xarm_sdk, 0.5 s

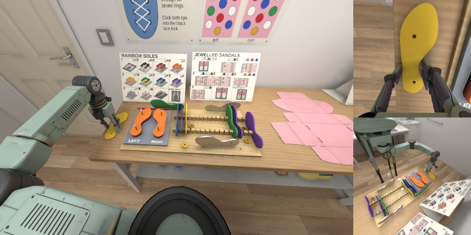R 629 368 18, 0 0 -100, 5 -100 0, 46. Base. Head 3 45. Camera 237 4 496, 71 4 -71, 5 -100 0
arm.set_servo_cartesian([629.5, 367.9, 18.4, 180.0, 0.1, 2.6])
arm.set_gripper_position(326)
base.move(0.0, 0.0, 0.0)
head.move(2.9, 45.0)

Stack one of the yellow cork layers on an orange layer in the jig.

arm.set_servo_cartesian([629.5, 366.4, 74.0, 180.0, 0.1, 2.6])
arm.set_gripper_position(261)
base.move(-0.1, 0.2, 0.0)
